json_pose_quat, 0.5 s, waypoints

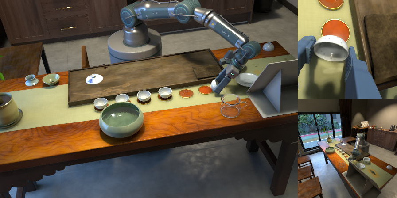R 647 131 0, -41 -41 -81, -75 66 4, 65. Base. Camera 1690 -800 977, -70 36 -61, 50 86 -6
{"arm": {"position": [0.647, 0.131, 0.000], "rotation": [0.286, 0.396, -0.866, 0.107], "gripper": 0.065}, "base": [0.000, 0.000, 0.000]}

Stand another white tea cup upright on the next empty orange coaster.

{"arm": {"position": [0.647, 0.127, 0.041], "rotation": [0.271, 0.402, -0.869, 0.101], "gripper": 0.055}}
